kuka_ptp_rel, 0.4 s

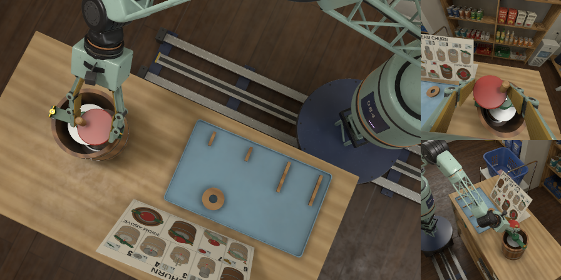R joints 28 44 91 58 50 66, 936 -235 309, 46 49 -74, 71 -70 -2, 98. Torso joints 215. Base. Camera 738 70 1506, -6 -13 -99, -93 37 1

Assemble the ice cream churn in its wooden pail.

PTP_REL {A1 1.42, A2 3.58, A3 -7.64, A4 -3.60, A5 3.32, A6 3.58}
GRIP(88.0)
